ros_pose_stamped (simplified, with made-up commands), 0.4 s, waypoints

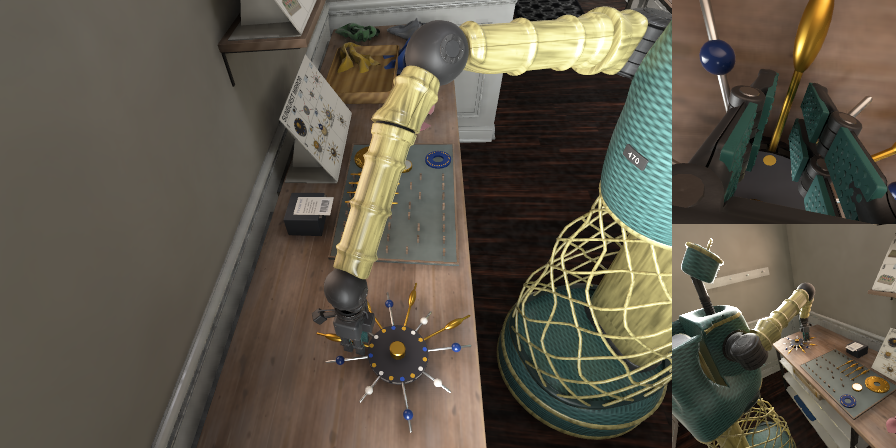R 844 87 42, 0 0 -100, -50 -86 0, 22. Camera 869 554 966, -4 -68 -73, -97 20 -13
pose: {position: {x: 0.8444, y: 0.0875, z: 0.0418}, orientation: {x: 0.965, y: -0.261, z: 0.001, w: 0.002}}
gripper: {position: 0.0220}

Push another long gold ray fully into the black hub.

pose: {position: {x: 0.8407, y: 0.0784, z: 0.0847}, orientation: {x: 0.965, y: -0.262, z: 0.001, w: 0.002}}
